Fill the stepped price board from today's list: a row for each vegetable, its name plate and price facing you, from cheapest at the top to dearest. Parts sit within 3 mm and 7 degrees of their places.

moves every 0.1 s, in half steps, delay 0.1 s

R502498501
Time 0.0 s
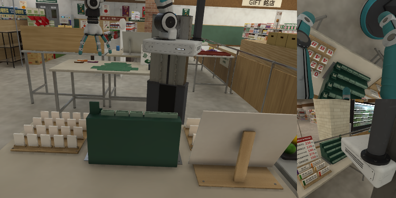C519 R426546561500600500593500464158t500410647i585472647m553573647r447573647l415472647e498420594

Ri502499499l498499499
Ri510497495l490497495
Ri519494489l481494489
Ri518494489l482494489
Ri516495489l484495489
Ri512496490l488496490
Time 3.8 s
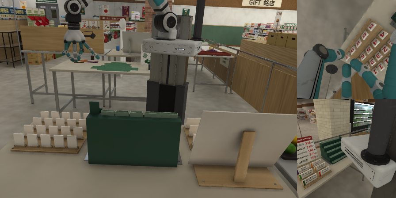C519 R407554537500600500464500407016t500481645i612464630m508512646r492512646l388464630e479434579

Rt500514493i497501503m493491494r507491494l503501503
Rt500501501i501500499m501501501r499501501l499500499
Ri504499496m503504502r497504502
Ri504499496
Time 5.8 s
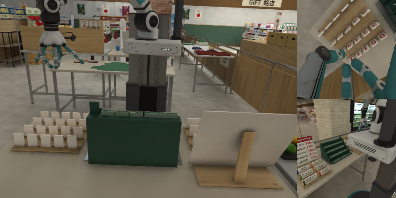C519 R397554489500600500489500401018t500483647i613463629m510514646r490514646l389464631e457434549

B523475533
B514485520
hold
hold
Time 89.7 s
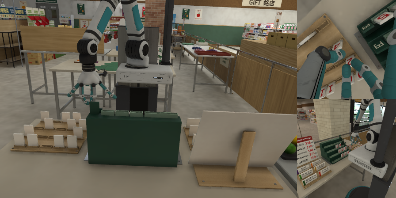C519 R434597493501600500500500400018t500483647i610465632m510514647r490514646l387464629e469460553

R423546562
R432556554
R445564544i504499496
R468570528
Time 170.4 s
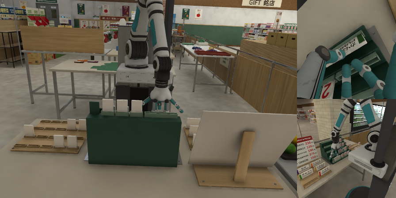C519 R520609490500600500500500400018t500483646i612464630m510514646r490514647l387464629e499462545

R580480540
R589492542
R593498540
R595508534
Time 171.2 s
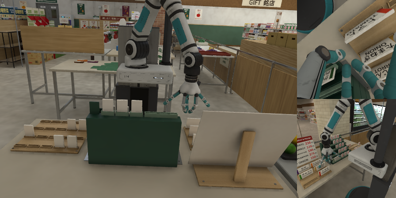C519 R558607505499600500500500400018t500483646i613463629m510514646r490514647l387464629e514464550

R555542510
R532548508
R515548504
R503544502
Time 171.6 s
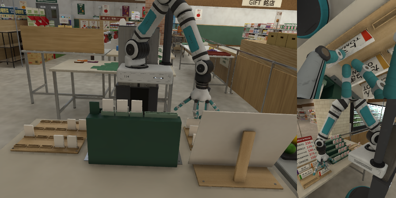C519 R570616507499600500500500400018t500483646i613463629m510514646r490514647l387464629e525471546

R499536502
R498520503
hold
hold
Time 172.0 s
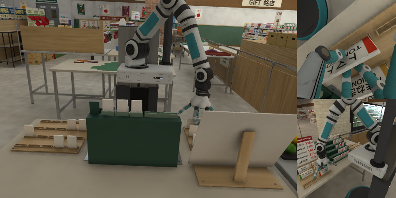C519 R571624507500600500500500400018t500483646i613463629m510514646r490514647l387464629e529475543

R497498500
hold
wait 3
R498498499
hold
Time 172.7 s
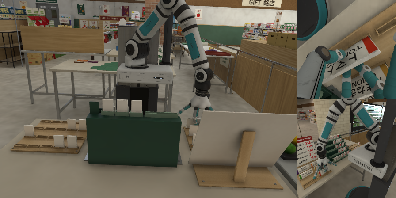C519 R571624507500600500500500400018t500483646i613463629m510514646r490514647l387464629e529475542

R499498502
hold
Rt500503500m498497500r502497500
Rt500505500m498496500r503496500
Rm497496500r503496500
Rt500505500m497496500r503496500
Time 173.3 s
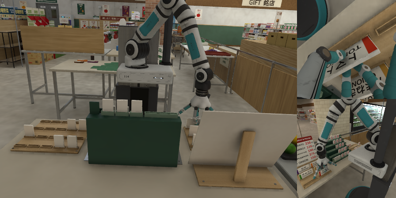C519 R571624507500600500500500400014t500486647i613463629m509513647r491512647l387464629e529475542

Rt500505500m497496500r503496500
Rt500500499m497496500r501499500
Rt500502498m498498498r502497498
Rt500506496i497501503m497495496r504495496l503501503
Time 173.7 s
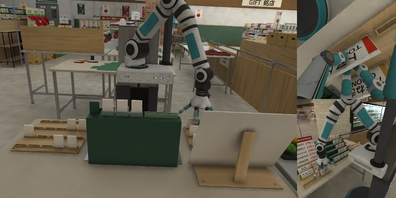C519 R571624507500600500500500400008t500489648i613463629m507510648r493510648l387464629e529475542

Rt500511494i494502505m495494494r506492494l506502505
Rt500511494
R497486500i494502505l506502505
R497466500i494502505m495494496l506502505
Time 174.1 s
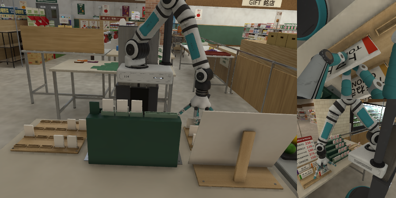C519 R571624507500600500500500400006t500489646i608465633m507509646r494509647l392465633e529475542

R494448498i494502505l506502505
R485440493i494502504l506502504
R466438478i494502504l506502504
R445440460i493502504l506502504
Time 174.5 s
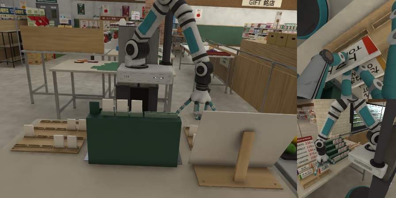C519 R570615506500600500500500400006t500490646i602467638m507509646r494509647l398467638e524470546

R430446447i493502504l507502504
R420454443i493502504
R415462440i494502503
R409470441r504492495l503501501
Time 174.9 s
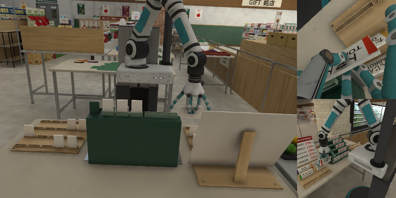C519 R556604496501600500500500400006t500490646i594469643m507509646r494509647l406469643e512464547

R405480446i497501501l503501501
R401490451
R402500456m496493496l502501501
R408508466
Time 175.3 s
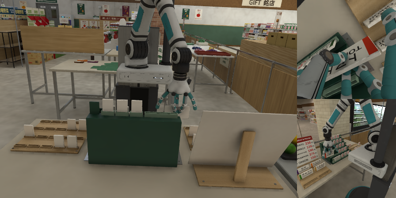C519 R536599483501600500500500400006t500490646i590471645m506509646r493509647l410471644e503463546

R421510474
R438508479
R457512487
R478518496
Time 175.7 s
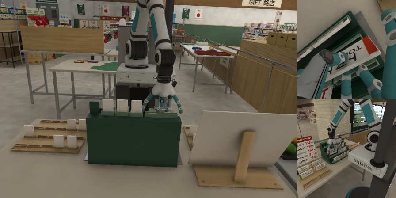C519 R519601477501600500500500400006t500489646i589471645m507509646r493509647l411471645e498463542

R493516499
hold
hold
R498498503
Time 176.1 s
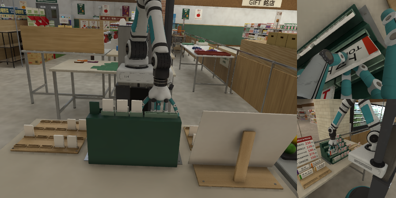C519 R517604476500600500500500400006t500489646i589471645m507509646r493509647l411471645e497465539

hold
hold
R499506502500498500500
R499516502500496500500
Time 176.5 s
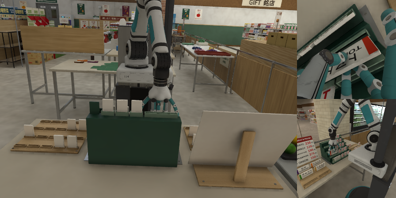C519 R517605476500600500500500400006t500489646i589471645m507509646r493509647l411471645e497465539

R499524502
R498528503
R498524503
R498518503
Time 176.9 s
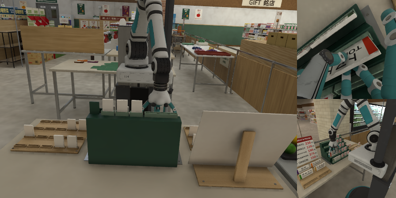C519 R517610476500600500502500400006t500489646i589471645m507509646r493509647l411471645e498467536

R499508502
hold
hold
Rt500507496m497495496r503494496
Rt500502499m499498499r501498499
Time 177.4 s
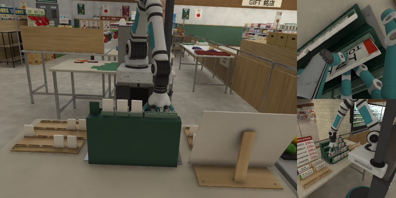C519 R517612476500600500502500400006t500489646i589471645m507509646r493509647l411471645e499468534

Rt500499500m500501500r500501500
Rm500501500
Rt500499500m501501500r499501500
hold
Rt500497500m502502500r498502500
Rt500496500m502503500r498503500
Ri502499499l498499499
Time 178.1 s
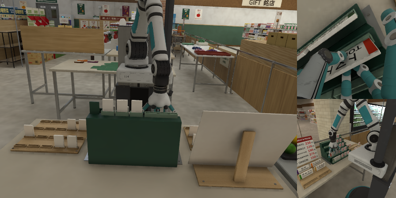C519 R517612476500600500502500400010t500487647i589471645m508511646r492511647l411471645e499468534

Ri511496494l488496493
R497494500i516495491l487496492
R497474500i515495490l487496492
R499448502i512496491r500501500l489496492
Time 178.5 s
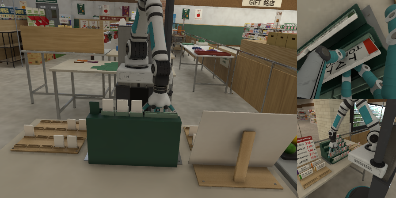C519 R517612476500600500502500400017t500483647i598468640m510513646r490513647l403468641e499468534

R508428503i509497493l491497494
R519424505l492497494
R539434502i504499497l494498495
R557452502
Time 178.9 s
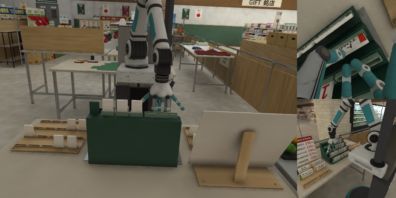C519 R519599476500600500501500400017t500483647i611464631m510513646r490514647l390464632e497463543

R578474501
R596492501
R606506502
R608516501500502500500
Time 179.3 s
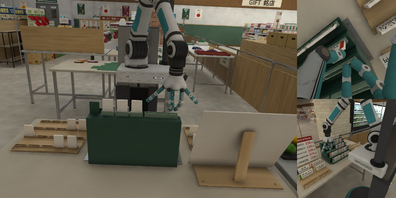C519 R535592476500600500502500400017t500483647i612464630m510513646r490514647l388463630e502463545

R609522497
R607524493
R607524487500500497500
R606524484
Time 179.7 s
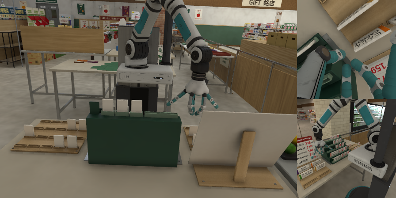C519 R559597475499600500501500400017t500483647i612464630m510513646r490514647l387463630e514469539

R604524480
R604526478
R603530476
R598536475
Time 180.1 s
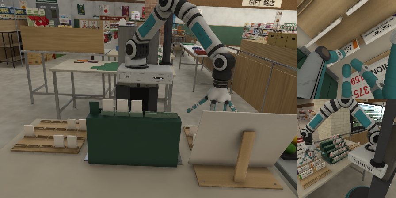C519 R583603470499600500500500400017t500483647i612464630m510513646r490514647l387463630e528481532

R587542477498502499500
R570548482
R544552489
R521554496
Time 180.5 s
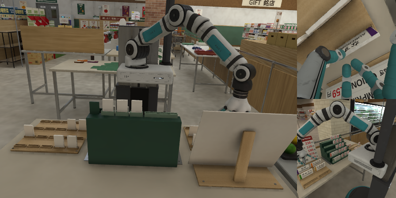C519 R602612465499600500500500400017t500483647i612464630m510513646r490514647l387463630e540497527

R506548499
R499540502
R497522500
hold
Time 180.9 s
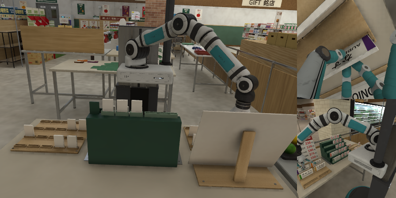C519 R605623465499600500500500400017t500483647i612464630m510513646r490514647l387463630e543505524

R499498502
hold
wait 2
R498496503
hold
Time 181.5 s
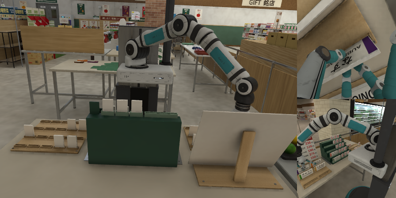C519 R605624465500600500500500400017t500483647i612464630m510513646r490514647l387463630e543505524

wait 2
Rt500504500m498497500r502496500
Rt500505500m497496500r503495500
Rt500505500
Rt500505500m497496500r504495499
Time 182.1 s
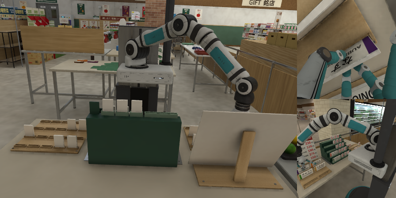C519 R605624465500600500500500400013t500486647i612464630m508512647r491512647l387463630e543505524

Rm497496500r504495499
Rt500501499m499498499r501498499
Rt500505497m497496497r503496497l501500500
Rt500509494i497501503m496494495r505494495l503501503
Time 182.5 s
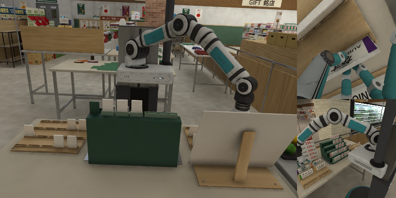C519 R605624465500600500500500400007t500488648i612464630m507509648r493509648l387463630e543505524

Rt500511493i493502506m494493494r506492494l506502506
Ri492502507l507502506
R499484502i493502506l507502505
R499464502t500510495i494502505m495493496l506502505
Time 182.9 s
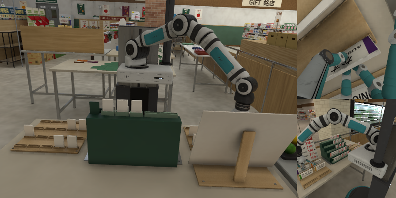C519 R605624465500600500500500400005t500489646i607465634m506509646r493509647l393465635e543505524

R496440502i495502504l505502503
R488418503l505502504
R474408500
R460410499l504501503
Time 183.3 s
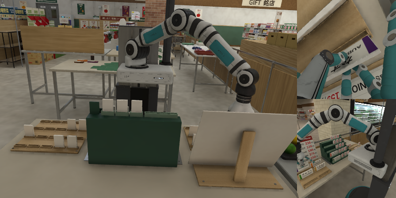C519 R604613465500600500500500400006t500489647i601467639m507509647r493509647l400468640e541498526

R441422497l500500499
R421434497
R407448495
R397462495
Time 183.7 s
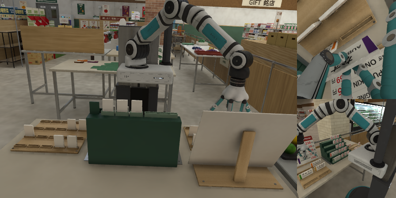C519 R592596464500600500500500400006t500489647i600467640m507509647r493509647l404469642e531485530

R394474496
R393478497
R394482498
R393486500
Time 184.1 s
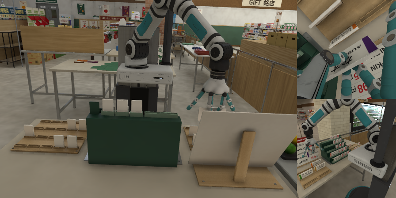C519 R570590463500600500500500400006t500489647i600467640m507509647r493509647l405469643e519475534

R390490500
R392492502
R394496503
R392500504
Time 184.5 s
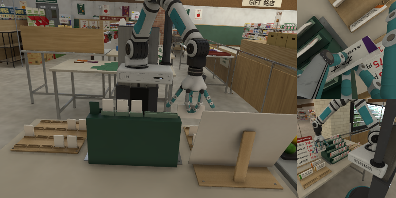C519 R547588462500600500500500400006t500489647i600467640m507509647r493509647l405469643e508468537

R398502504
R408502504
R425502505
R441502504
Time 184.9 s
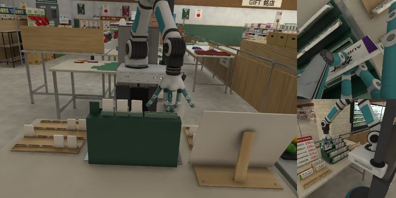C519 R526589463500600500500500400006t500489647i600467640m507509647r493509647l405469643e499465540

R459506503
R478516503
R493516502
hold
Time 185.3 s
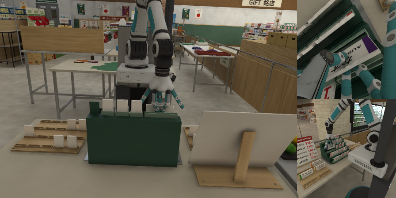C519 R517591463500600500500500400006t500489647i600467640m507509647r493509647l405469643e496464539

hold
hold
R497508500
R497518500500498500500
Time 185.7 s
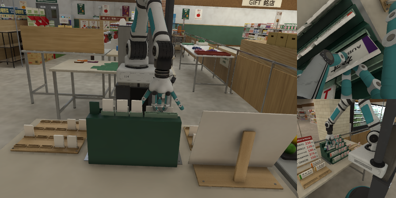C519 R517592463500600500500500400006t500489647i600467640m507509647r493509647l405469643e496465539

R499524502
R498526503
R498524503t500510494i499500500m494493494
R498518503
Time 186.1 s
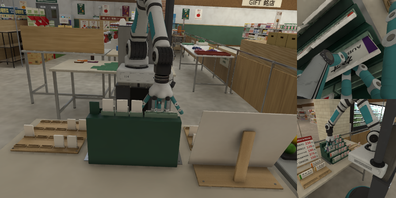C519 R517598463499600500501500400006t500489647i600467640m507509647r493509647l405469643e497466536

R499508502
Ri496501502m494493495
Ri495502503
Ri494502503
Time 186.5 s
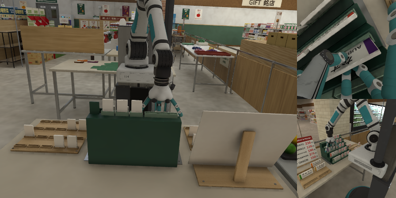C519 R517600463499600500501500400005t500490646i597468641m506509646r493509647l405469643e498467534

Rt500507496i497501502m496494497r504494497l496499497
Rt500502499i501500499m499498499r501498499l499500499
Rt500499500i504499498m500500499r500501500l499500500
Rm500501500
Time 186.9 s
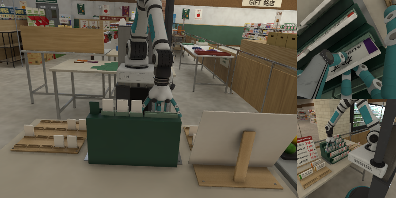C519 R517600463499600500501500400007t500489647i594469643m507509647r493509647l407470644e498467534

Rt500499499m500501499r499501499
Rm501501500
R498500503t500497500i503499498m502502500r498502500l496499498
Rt500495500i507498495m502503500r498503500l492497494
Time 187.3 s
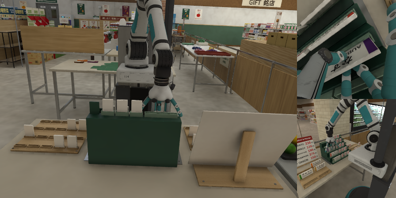C519 R517600463499600500501500400010t500487646i597468641m508511646r492511647l405469643e498467534

Rt500496500i511496492r498503500l488496491
Rt500498500i511496492m501502500l492497494
R499494502i509497493m501501500l487496489
R499474502l491497492
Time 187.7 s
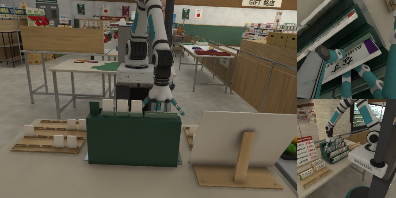C519 R517600463499600500501500400017t500483646i609465633m509513646r490513647l397467638e498467534

R499450502i503499497
R506438502l494498495
R516438505l494498495
R535452507i502499498
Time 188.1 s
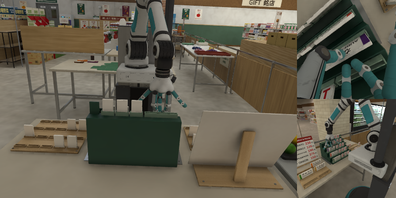C519 R518590463500600500501500400018t500483647i611464631m510514646r490514647l392465633e496464539

R553470511
R574494515
R590512522i501500499
R596526530
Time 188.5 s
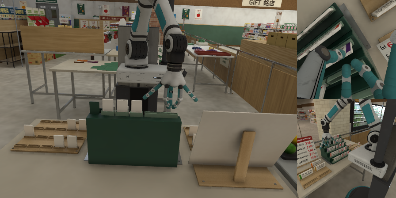C519 R531586465499600500500500400018t500483647i613463629m510514646r490514647l388464630e499463542

R594534536
R589542542
R584548548500502497500
R579554552i502499498
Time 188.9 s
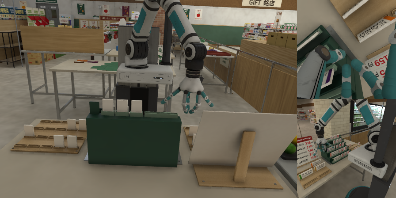C519 R552594473499600500500500400018t500483647i611464631m510514646r490514647l388464630e509467540

R574558551
R565566546
R555572540i501500499
R535572527
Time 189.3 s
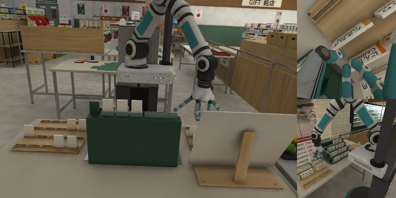C519 R567608483499600500500500400018t500483647i613463629m510514646r490514647l387464630e520472538

R516568515
R502556507
R498540503
R499520502i502499498
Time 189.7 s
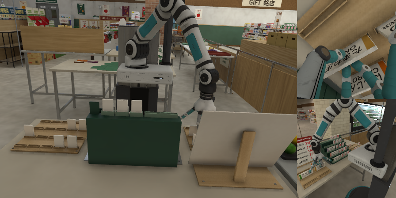C519 R571622486500600500500500400018t500483647i611464631m510514646r490514647l387464630e527479534

R499506502
hold
Ri501500499
Rt500502500m499499500r501499500
Rt500505500m498496500r503496500
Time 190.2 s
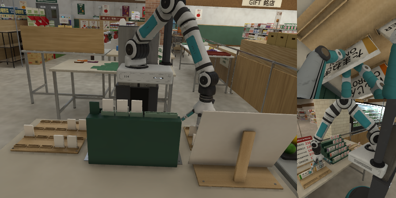C519 R571624486500600500500500400018t500483647i613463629m510514646r490514647l387464630e528481533

hold
Rt500505500m497496500r503496500
Rt500505500m497496500r504495500
Rt500502500m497496500
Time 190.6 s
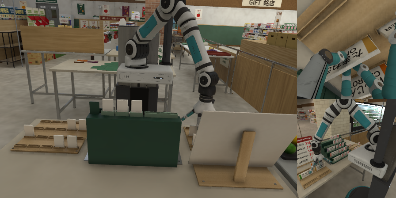C519 R571624486500600500500500400009t500488647i611464631m508510647r492510647l387464630e528481533

Rt500502498m499498498r502497498
Rt500506495i499500500m497496496r503495495l502500501
Rt500510494i496501503m495494495r505493494l505502505
Rt500511494i494502505m495494495l506502505
